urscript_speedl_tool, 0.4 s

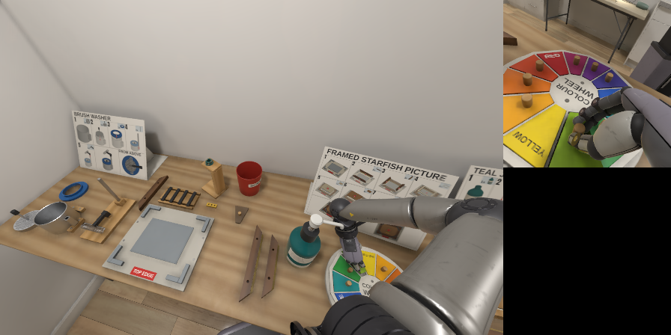R 361 647 201, 50 87 -1, -19 9 -98, 8, tips 13 29 104, 20 49 106, 6 50 105, -8 32 49. Base. Camera 697, 0 71 70, 100 0 0

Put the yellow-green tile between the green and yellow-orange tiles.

speedl(in_tool([0.002, 0.014, 0.012, -0.01, 0.00, 0.00]), a=5)
rq_move(255)
set_thumb([0.000, 0.000, 0.000])
set_index([0.000, 0.000, 0.000])
set_middle([0.000, 0.000, 0.000])
set_ring([0.000, 0.000, 0.000])
set_base([0.000, 0.000, 0.000])
